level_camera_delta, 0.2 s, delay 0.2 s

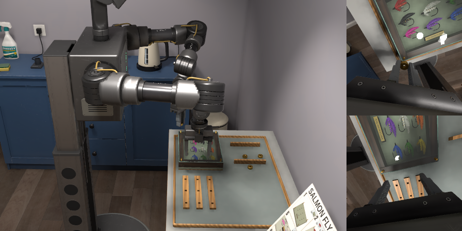R 114 923 1360, 0 100 0, 100 0 -1, 80. L 48 926 1613, 0 100 0, -57 0 -82, 21. Base. Camera 1850, 1 48 88, 100 -1 0

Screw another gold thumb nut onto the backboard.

R524500502500487500500 L500500500500500500480 B500500500
